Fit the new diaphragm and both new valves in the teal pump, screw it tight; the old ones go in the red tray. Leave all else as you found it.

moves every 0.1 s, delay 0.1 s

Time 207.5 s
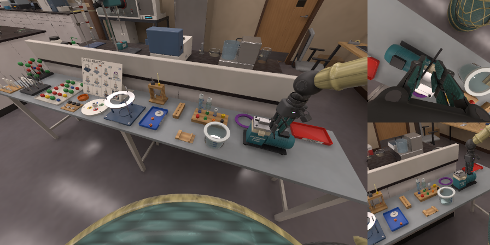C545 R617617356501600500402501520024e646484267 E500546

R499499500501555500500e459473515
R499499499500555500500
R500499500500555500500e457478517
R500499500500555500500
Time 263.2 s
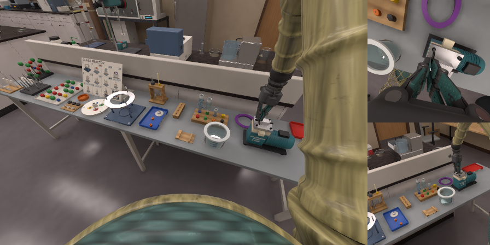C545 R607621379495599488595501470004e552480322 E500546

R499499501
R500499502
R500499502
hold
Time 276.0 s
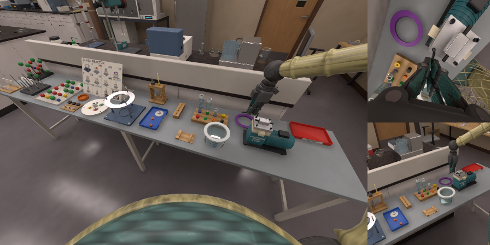C545 R600621387494600500503500400004e655508293 E500546

R508500484499446501500e519522490
R511500486499446500500e517520490
R512500489499449499500e514518492
R510500493499461499500
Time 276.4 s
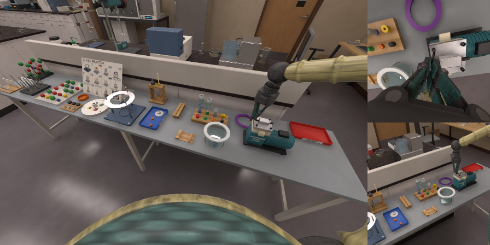C545 R603621380495600495575501434004e664518287 E500546

R506500496499476500518
R503500498499489500500
R500500500
hold
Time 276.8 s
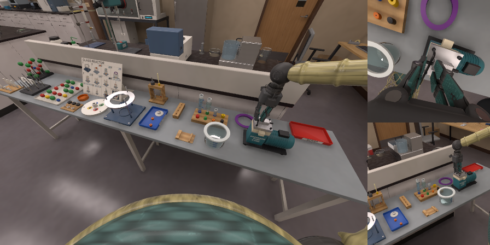C545 R607621378497600493595500470025e667522285 E500546

R499499500500500500500
R499495499
R499491499501501499500
R498490499503511498500
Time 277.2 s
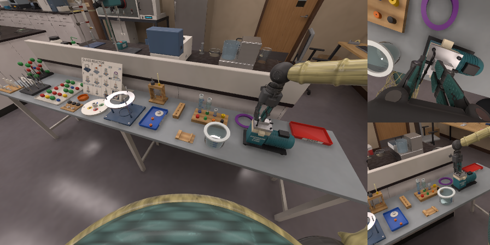C545 R606620378497600493595500470024e666521285 E500546

R496493499506522497500
R497496499505536497500e497489494
R498498499502547499500e494487498
R499500500500551500500
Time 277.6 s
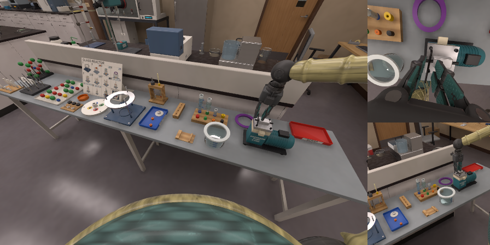C545 R606617378500600500581500442024e666517283 E500546

R499500500500552500500e489482502
R499499500500553499500
R499499500500555500500e485480502
R500500500500555500500
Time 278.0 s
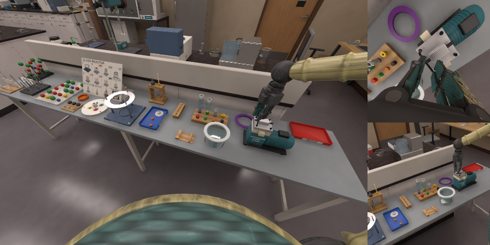C545 R605617378500600500517500401024e660509284 E500546

R500499499500555500500e482478503
R499498499500555499500e480476504
R499500500500555499500
R499500500500555500500e474474506
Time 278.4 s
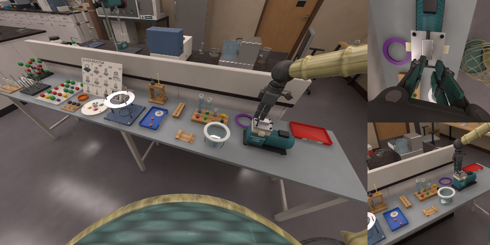C545 R605617378500600500439500421024e653500285 E500546

R499499500500556500500
R500499499500555500500e469473507
R500499500500555500500
R500500500500555500500e463475509
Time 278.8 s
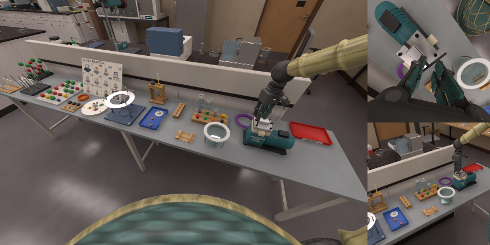C545 R606618378500600500400500503024e636485289 E500546

R499499500500555499500e461477510
R499499500500555499500
R500499500500555500500
R500500500500555500500e457482512
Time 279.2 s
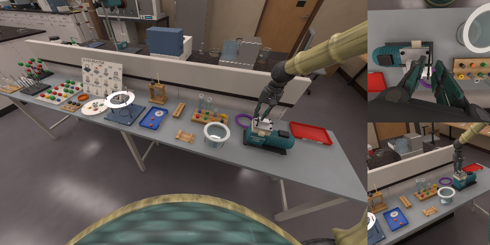C545 R605617378500600500427500569024e623477292 E500546

R500500500500555500500
R499500499500555500500e455487513
R499499500500555500500
R499499500500555499500e455492513
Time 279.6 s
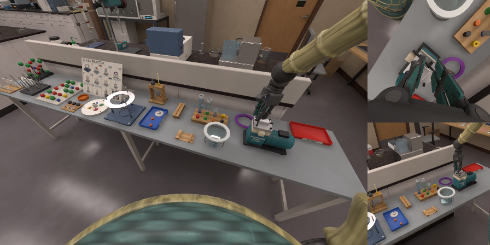C545 R605618378499600500502500600024e604470297 E500546

R500499500500555499500
R500500499500554500500
R500500500500554500500e456500514
R499500500500555500500
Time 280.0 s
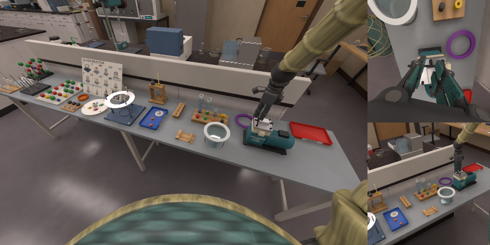C545 R606618378500600500581500558024e579468305 E500546

R499500500500555500500e456504514
R499500500500548500500e451508516
R500499500500539499500e443512519
R499499500500527499500e453512516
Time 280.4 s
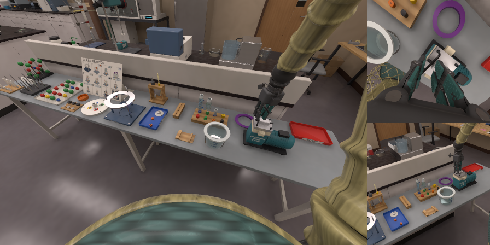C545 R606617378499600500600501493024e564470310 E500546

R499499500500517500500
R500500499500509500500
hold
hold
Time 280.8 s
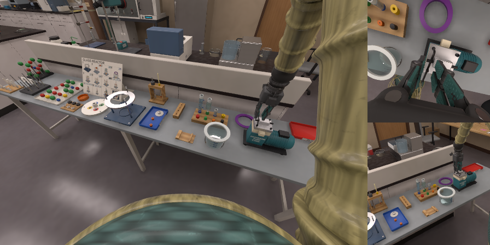C545 R606617378500600500593500464024e551473314 E500546

R499500500
hold
hold
hold
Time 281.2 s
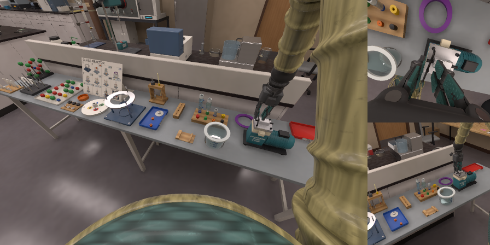C545 R606618378500600500593500463024e551473314 E500546

hold
R499503500500503500500e494504504
R500507500500506500500e490508508
R499508500e489509509
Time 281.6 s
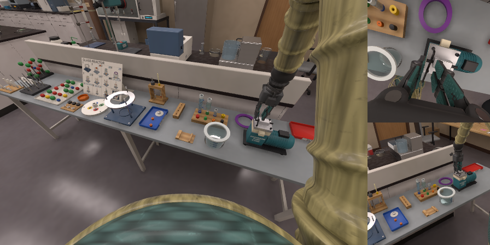C545 R605618378500600500592500462024e550474315 E500546

R498507501e491508508
R498505500e495505505
R499503500500500500476e499502503
Re501501501
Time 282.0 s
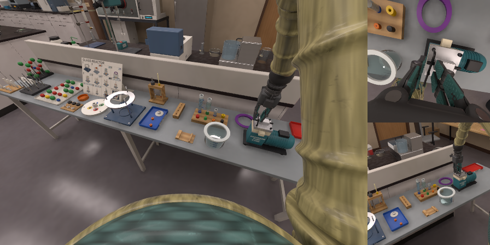C545 R605621378500600500591500459024e547477318 E500546

hold
R499500499
R501500499500496500500
R507499499496477501500
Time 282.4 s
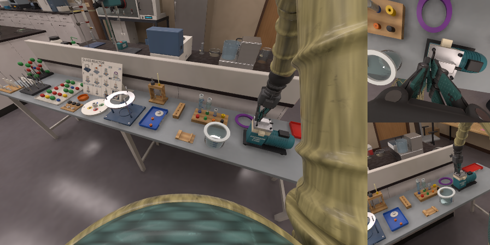C545 R605621378500600500591500458004e547477318 E500546

R515499499493456502500
R519500501495446501500
R519501503498444500500
R517501507500444499500e545494489
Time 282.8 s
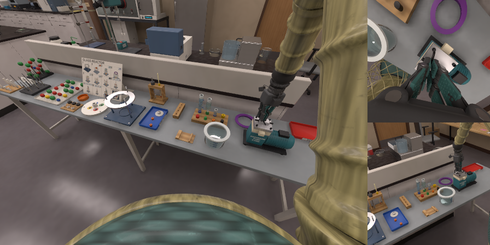C545 R610621378500600493599501511004e559476317 E500546

R515501510500443500500
R513502514501443500500
R510502516501444500500
R505501518501444500500e547502490
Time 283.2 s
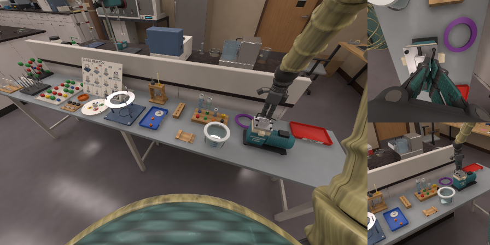C545 R618620383506600496549501587004e582474312 E500546

R502501519501444500500e549505489
R498502519501444501500e549508488
R494502518501444502500e550511488
R490502517501444501500e548512489
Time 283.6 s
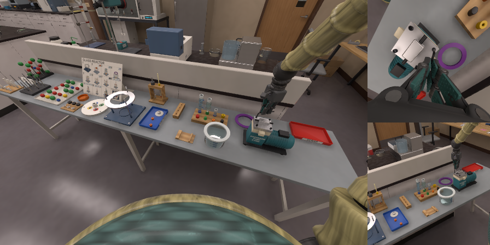C545 R619620390508600501478501598004e597475309 E500546

R487501515501443501500
R484501511500444501500
R483501508500444502500
R481501504500444502500e549524488
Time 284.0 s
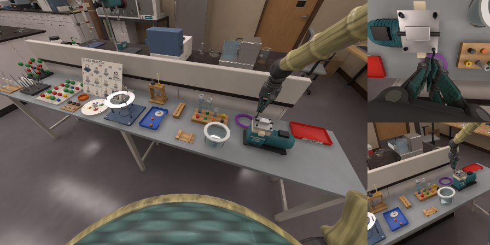C545 R614620396505600505413501549004e615481305 E500546

R481501501501444502500e548526488
R481501496501444502500e544526488
R482501493500444501500e541528489
R484501490500444501500e539529489
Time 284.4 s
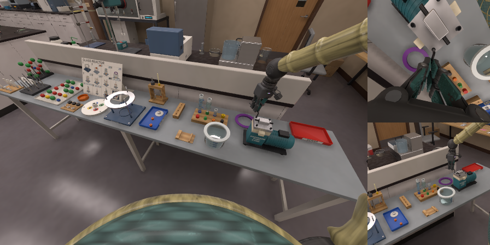C545 R606620396498600506405500468004e633490300 E500546

R486501487500444502500e537529489
R489501484500444502500e535529488
R493501483500444501500e532529488
R497501482499444501500e530528488
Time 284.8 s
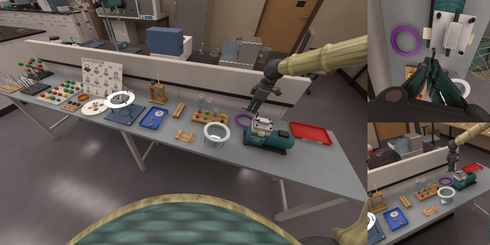C545 R601620391495600503461501408004e647501296 E500546

R500501481499444502500e527527488
R504501482499444501500e525526488
R508501483499444501500
R511501486499445501500
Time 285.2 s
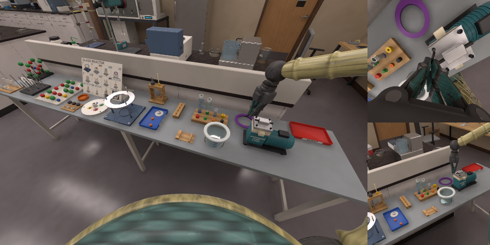C545 R601620384494600498542500409004e658512290 E500546

R512501489499448500500e515519491
R510501493499460500500e510515495
R506501496499475500518e506509497
R502501498499488500500
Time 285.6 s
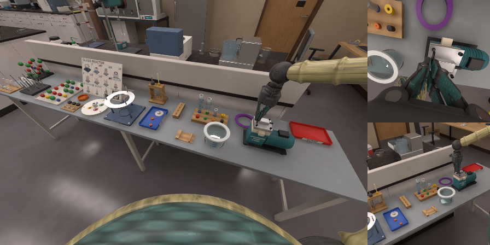C545 R605620379497600494592501460004e665520286 E500546

hold
hold
R500499500
R500495500
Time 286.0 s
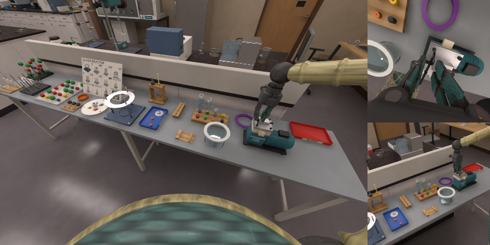C545 R606620378497600493596500471024e666521286 E500546

R499490500501502499500
R497490499503511498500
R496493498506522497500
R497496499505535497500e498489493
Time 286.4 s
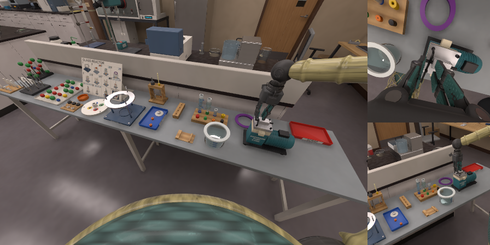C545 R606617378499600496591500460024e666517283 E500546

R499498499502546499500e494487498
R499500500500552500500
R499500500500553500500e488481502
R499499500500554500500
